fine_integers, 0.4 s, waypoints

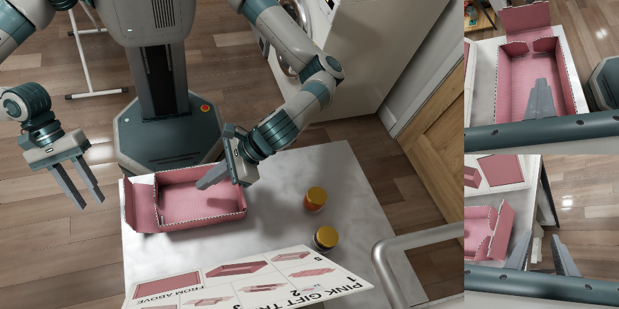R 640 -219 68, 60 25 -76, -4 -94 -35, 40. L 652 53 63, -3 -64 -77, -100 5 0, 0. Base. Camera 1028 -6 804, -51 18 -84, 24 97 6
64011,-21865,6823,-26706,2170,-8815,4000,65214,5301,6274,17641,-18605,6393,0,0,0,0

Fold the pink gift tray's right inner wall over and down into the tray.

64298,-17192,6799,-25037,2759,-8346,4964,64953,3576,1364,17623,-18613,6412,1,1,10,7
